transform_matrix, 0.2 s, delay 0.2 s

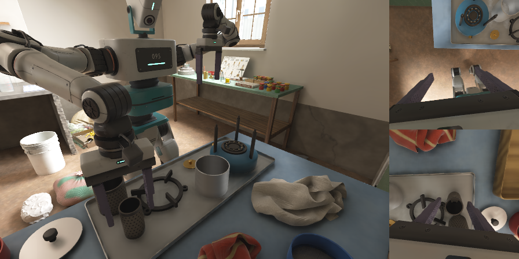R 529 -431 73, 0 0 -100, -34 -94 0, 80. L 350 127 278, 0 0 -100, 0 -100 0, 128. Camera 834 -571 422, -57 70 -43, 78 63 0
right matrix: 0.940 -0.343 0.003 0.529 -0.343 -0.940 0.002 -0.431 0.002 -0.003 -1.000 0.073; gripper: 0.080
left matrix: 1.000 0.000 0.000 0.350 0.000 -1.000 0.000 0.127 0.000 0.000 -1.000 0.278; gripper: 0.128

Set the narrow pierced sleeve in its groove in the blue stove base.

right matrix: 0.940 -0.342 0.005 0.529 -0.342 -0.940 0.002 -0.431 0.004 -0.003 -1.000 0.073; gripper: 0.039
